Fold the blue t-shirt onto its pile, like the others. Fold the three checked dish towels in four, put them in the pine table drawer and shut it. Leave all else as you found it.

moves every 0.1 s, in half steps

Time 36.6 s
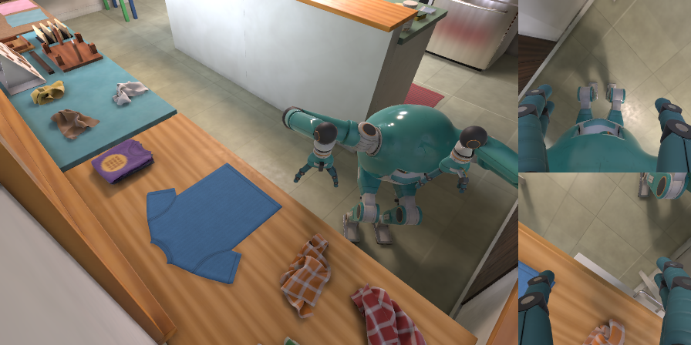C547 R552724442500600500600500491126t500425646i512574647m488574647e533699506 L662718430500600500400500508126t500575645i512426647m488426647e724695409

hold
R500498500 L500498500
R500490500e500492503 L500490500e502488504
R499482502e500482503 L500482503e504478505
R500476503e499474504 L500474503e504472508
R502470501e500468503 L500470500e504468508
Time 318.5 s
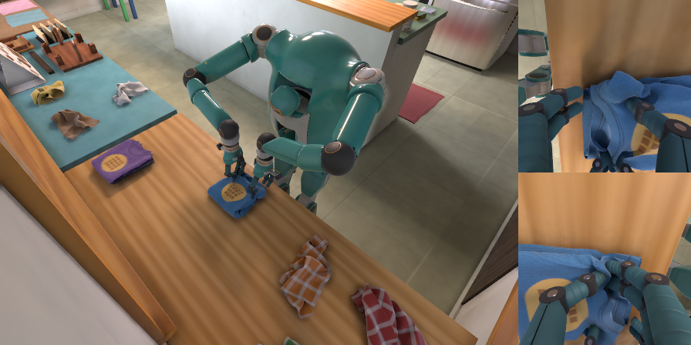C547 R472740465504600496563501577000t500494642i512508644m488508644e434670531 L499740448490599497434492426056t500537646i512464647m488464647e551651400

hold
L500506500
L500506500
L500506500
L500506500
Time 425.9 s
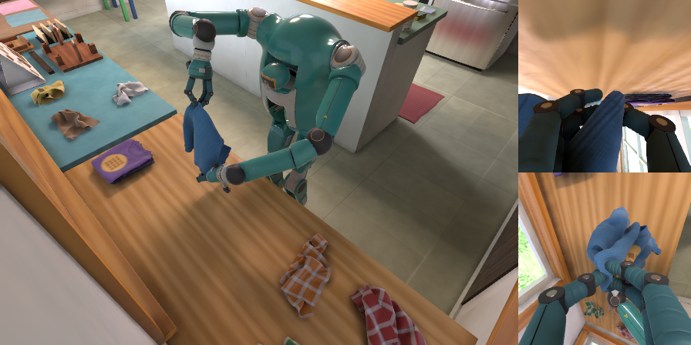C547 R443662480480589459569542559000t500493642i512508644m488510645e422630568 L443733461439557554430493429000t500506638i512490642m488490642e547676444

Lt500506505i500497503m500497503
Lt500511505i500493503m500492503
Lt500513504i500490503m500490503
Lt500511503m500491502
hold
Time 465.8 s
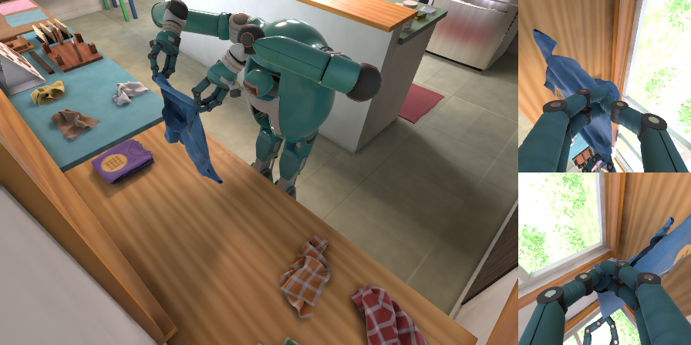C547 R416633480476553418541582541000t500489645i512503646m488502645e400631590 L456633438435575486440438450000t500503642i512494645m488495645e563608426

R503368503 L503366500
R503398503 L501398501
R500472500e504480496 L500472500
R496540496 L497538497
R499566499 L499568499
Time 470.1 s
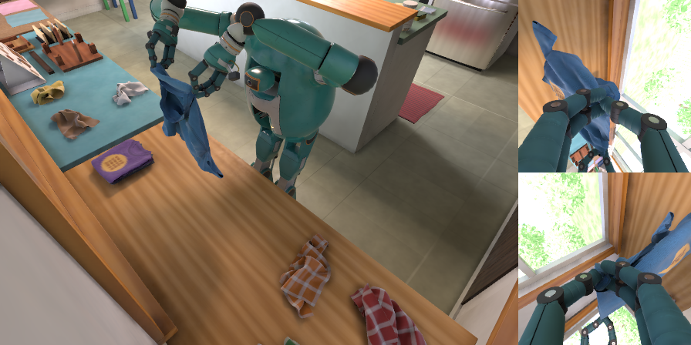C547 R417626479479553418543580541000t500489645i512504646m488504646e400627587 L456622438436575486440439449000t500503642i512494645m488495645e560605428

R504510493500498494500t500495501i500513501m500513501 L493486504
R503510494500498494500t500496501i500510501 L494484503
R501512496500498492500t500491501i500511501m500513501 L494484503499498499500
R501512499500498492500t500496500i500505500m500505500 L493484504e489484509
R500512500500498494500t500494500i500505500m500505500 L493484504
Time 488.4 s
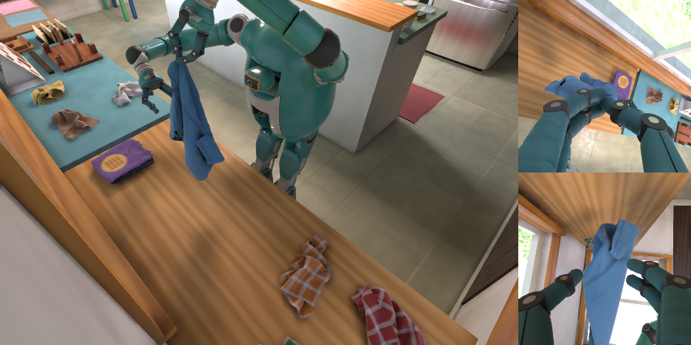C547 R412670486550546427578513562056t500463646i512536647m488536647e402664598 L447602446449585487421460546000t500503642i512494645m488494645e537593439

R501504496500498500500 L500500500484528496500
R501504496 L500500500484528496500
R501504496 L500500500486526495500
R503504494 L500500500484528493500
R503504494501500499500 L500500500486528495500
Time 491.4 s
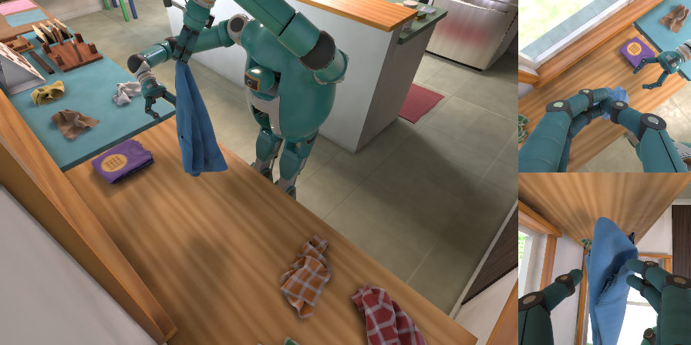C547 R416674479552546428577512563056t500463646i512536647m488536647e402666591 L447602446452587489492508599000t500503642i512497645m488494645e534594440

hold
hold
hold
hold
hold
R499504501500500497500t500499500i500501500m500501500 L500500500507490501500
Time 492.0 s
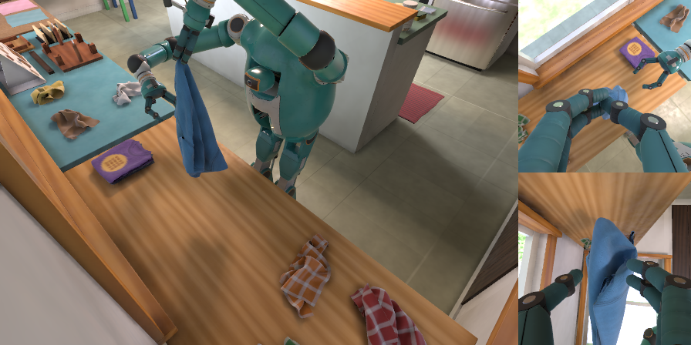C547 R416674479552546428577512563056t500463646i512536647m488536647e402666591 L447602446452587489492508599000t500503642i512497645m488494645e534594440

R496508504498500496500t500498500i500502500m500502500 L500500500513478504500
R495510506497500497500 L500500500514472505500
R495510506497500497500t500497500i500503500m500503500 L500500500514472505500
R496510504497500497500 L501498501516472504500
R496510504497500497500t500497500i500503500m500503500 L500500500516472504500
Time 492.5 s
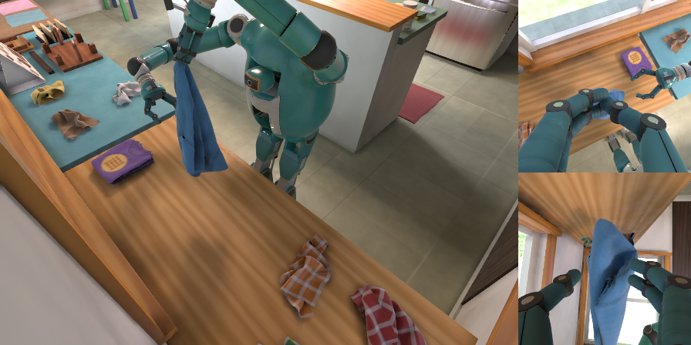C547 R414677480553543427577511563061t500460646i512538647m488538647e403669593 L447602446451587489468494595000t500503642i512497645m488495645e535594439

R496510504497500497500 L500500500514472505500t500479486
R496510504497500497500t500497500i500503500m500503500 L500500500514472505500
R496512504497500497500t500498500i500502500 L500498500516472504500
R496512504497500497500t500498500i500503500m500503500 L501498501516472504500
R497512503497500497500i500502500m500502500 L501500501514472505500
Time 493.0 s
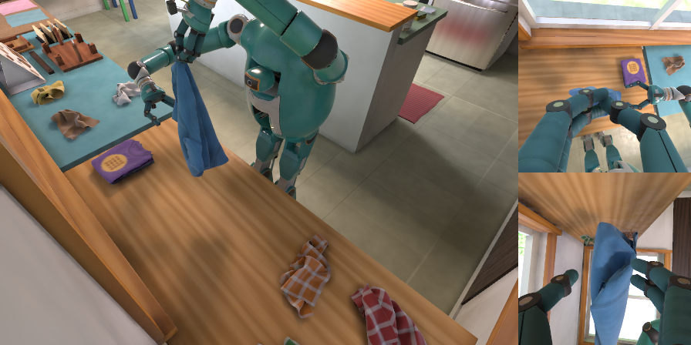C547 R413680482554540426577511563067t500457646i512542647m488542647e404672594 L447602446451586489445479581000t500503642i512497645m488495645e535594439

R497512503497500497500t500497500i500503500m500503500 L500500500514474505500
R496512504t500498500i500502500m500502500 L500500500516474504500
R496512504497500497500t500497500i500503500m500503500 L500500500516472504500
R497512503i500502500m500502500 L500498500514472505500
R499514501497500497500t500497500i500502500m500502500 L500500500514472505500
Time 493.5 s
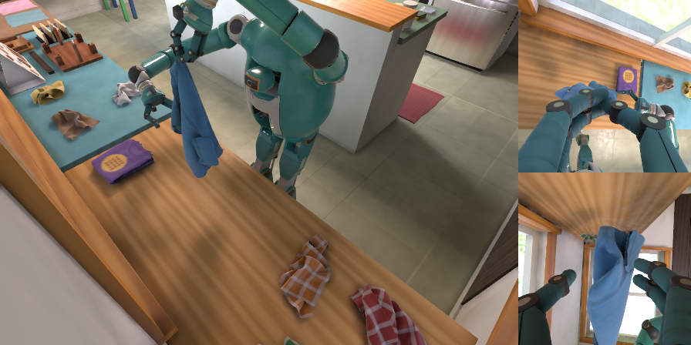C547 R412683482555537425577510563074t500454646i512545647m488545647e405675595 L447602446450586488428466560000t500502642i512497645m488495645e536594439

R499512501497500497500t500498500 L500500500514472505500
R499514501497500497500t500498500i500503500m500503500 L500500500517472505500
R499514501497500497500 L500498500517472505500t500482488i500510494m500520489
R500516500497500497500t500498500 L500500500516472504500
R500514500497498497500 L501500501514472505500e509492503
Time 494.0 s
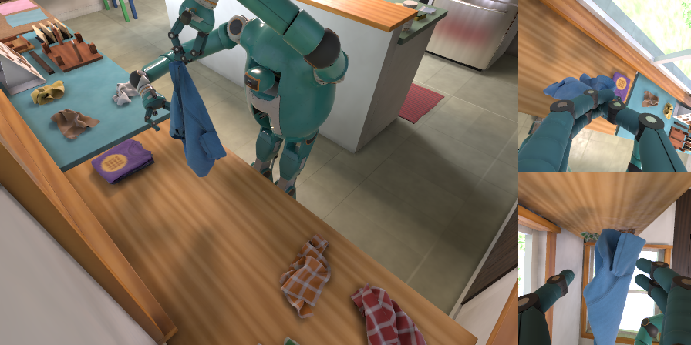C547 R412687483556533425577510562079t500451646i512548647m488548647e406678595 L447602446449585487417456534000t500499640i512504641m488495645e537593439

R500514500496498496500t500498500i500501500m500501500 L501500501516472507500
R500516500496498496500 L500500500517472508500
R500516500497500494500i500502500m500502500 L500500500517472508500
R500516500497500494500 L501500499517472508500
R500516500497498494500t500499500i500502500m500502500 L500498500517472508500
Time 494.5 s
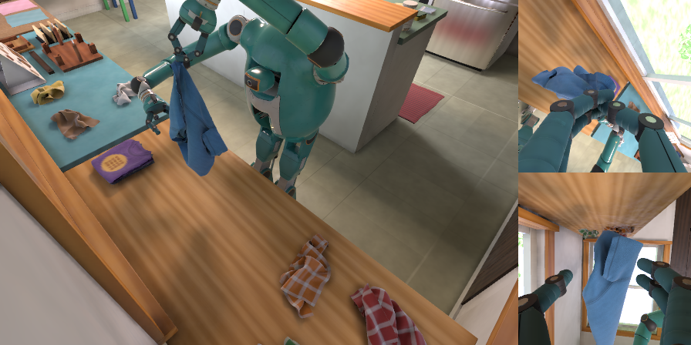C547 R412690483558529424577509563082t500450646i512549647m488549647e408683595 L447602446447584486415448506000t500499640i512504641m488495645e539592439

R500516500 L500500500516472507500
R499518501497500497500t500498500 L500500500516472507500
R499520501496500496500i500501500m500501500 L500500500517470508500
R500518500497498494500i500502500m500502500 L501500501517470508500
R501518499497498494500 L501500501517472508500
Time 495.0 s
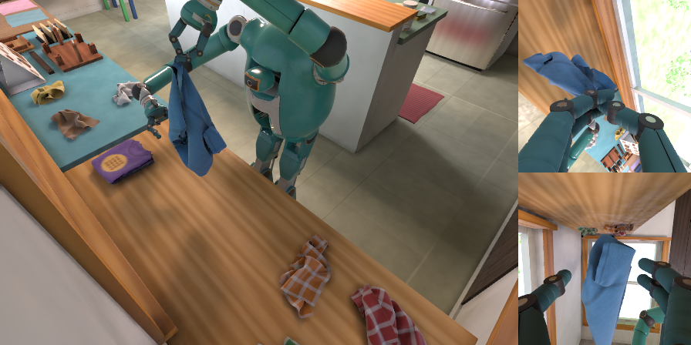C547 R412695483561524424577507564086t500448646i512551647m488551647e410687594 L447602446445582484423443472000t500499640i512503641m488495645e541592439

R500518500497498494500t500499500 L500500500517472508500
R500520500496498496500 L500500500516472507500
R499520499496500496500t500498500i500501500m500501500 L500498500516472507500
R500520500497500494500 L500500500517472508500
R500518500 L500500500516472507500
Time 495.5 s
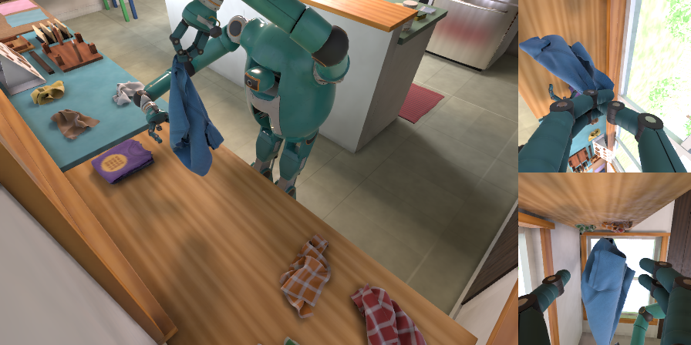C547 R412701483563518424576506565089t500446646i512552647m488552647e413691592 L447602446444581482438445444000t500498640i512503641m488495645e542592439

R500510500499500499500 L500500500510482504500
R500504500499500499500
hold
hold
hold
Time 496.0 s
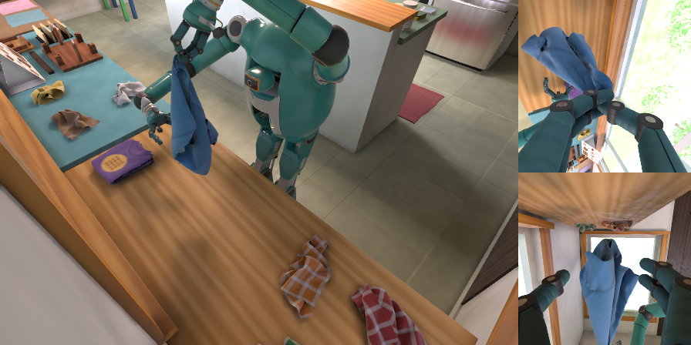C547 R412702483563517424576506564089t500446646i512552647m488552647e413692591 L447602446444581481444446437000t500498640i512503641m488495645e542591439

hold
hold
hold
hold
hold
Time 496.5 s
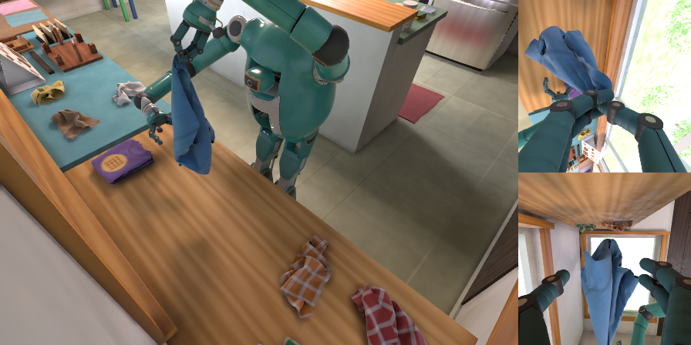C547 R412702483563517424576506565089t500446646i512552647m488552647e413692591 L447602446444581481444446437000t500498640i512503641m488495645e542591439

hold
hold
hold
hold
hold
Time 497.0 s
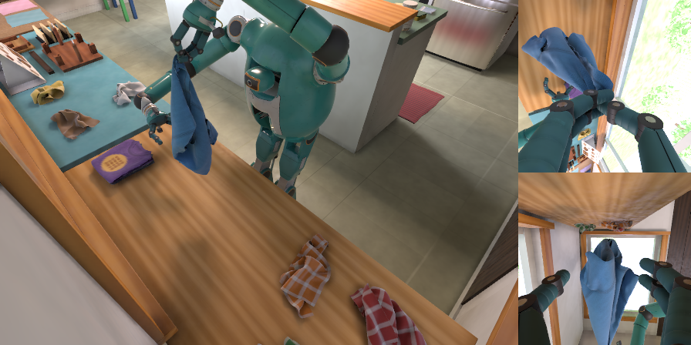C547 R412702483563517424576506564089t500446646i512552647m488552647e413692591 L447602446444581481444446437000t500498640i512503641m488495645e542591439

hold
hold
hold
hold
hold
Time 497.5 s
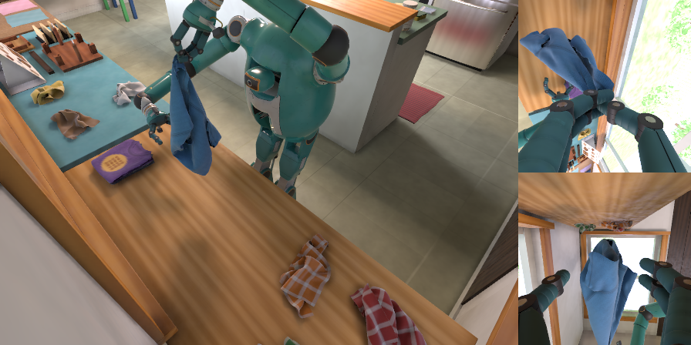C547 R412702483563517424576506564089t500446646i512552647m488552647e413692591 L447602446444581481444446437000t500498640i512503641m488495645e542591439

hold
hold
R511500477i500501500m500501500
R523498455
R528496447
R528496450t500499500i500501500m500501500
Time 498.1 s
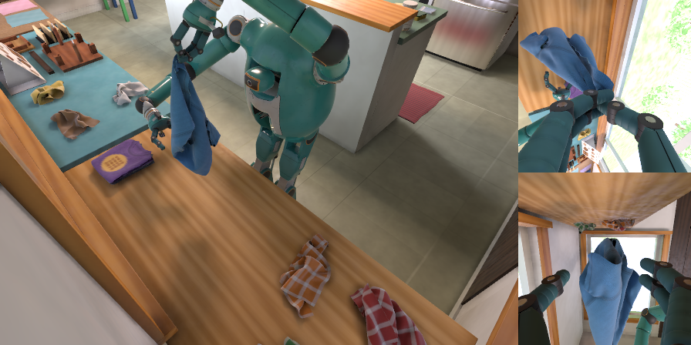C547 R417702474563517424576506565090t500446646i512553647m488553647e414692586 L447602446444581481444446437000t500498640i512503641m488495645e542591439

R528498455
R529498461
R529496464
R533494465t500501500
R534494466t500505500i500498500m500497500
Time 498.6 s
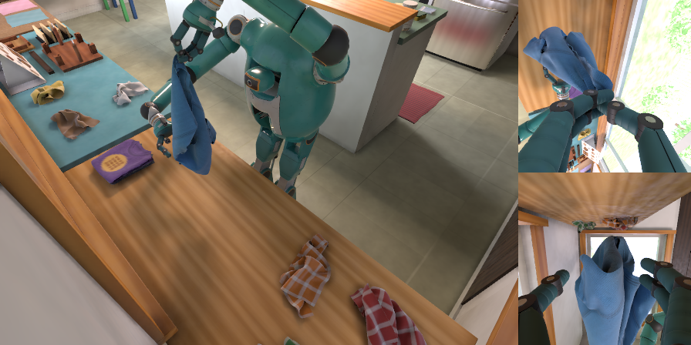C547 R425701463563517424576506565091t500446646i512553647m488553647e415693578 L447602446444581481444446437000t500498640i512503641m488495645e542591439

R532496467499498501500t500502500i500499500m500499500
R523496475t500506500i500496500m500496500
R515496484t500498500i500501500m500501500
R508498491t500505500i500496500m500495500
Rt500497500i500501500m500501500
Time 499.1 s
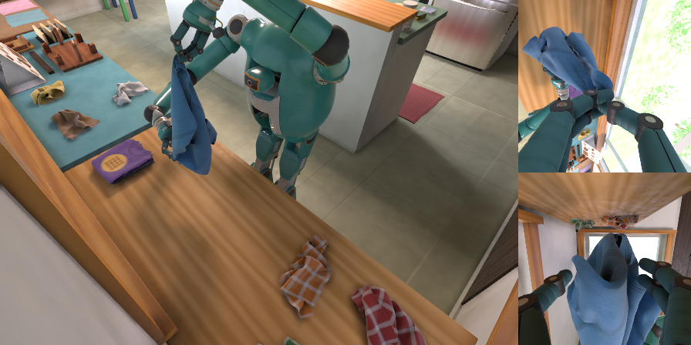C547 R430700458564517425576507565083t500450646i512551647m488550647e416693573 L447602446444581481444446437000t500498640i512503641m488495645e542591439

hold
Rt500498500i500501500m500501500
Rt500506500i500495500m500495500
Rt500502500i500498500m500498500
Rt500509500i500494500m500494500
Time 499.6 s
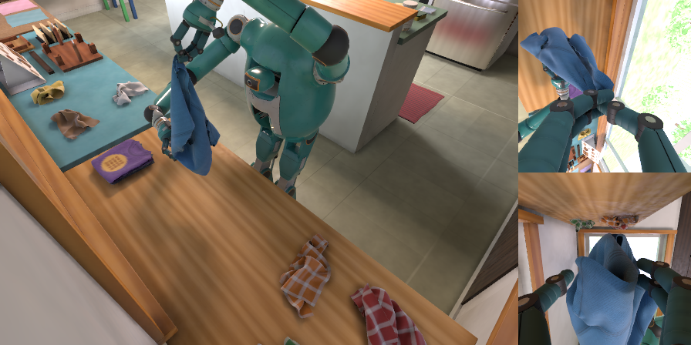C547 R430700458564517425576507565080t500451646i512549647m488548647e416693573 L447602446444581481444446437000t500498640i512503641m488495645e542591439

Rt500501500i500498500m500498500
R501500501t500504500i500496500m500496500
Rt500514498i500487499m500487499
Rt500501500i500497500m500497500
Rt500510499i500489499m500489499
